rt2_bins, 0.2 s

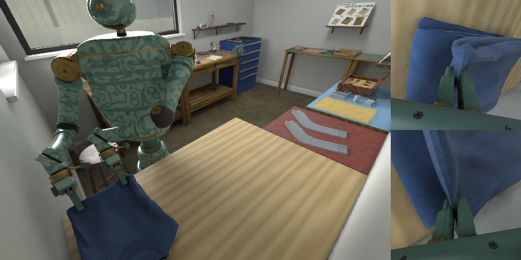R 428 -233 96, 49 32 -81, 69 43 58, 7. L 337 -88 96, 50 31 -81, 68 43 59, 7. Base. Camera 890 161 692, -82 11 -56, 17 98 -5

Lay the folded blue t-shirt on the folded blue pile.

0 125 127 124 128 128 128 242 125 127 123 128 128 128 242 128 128 128
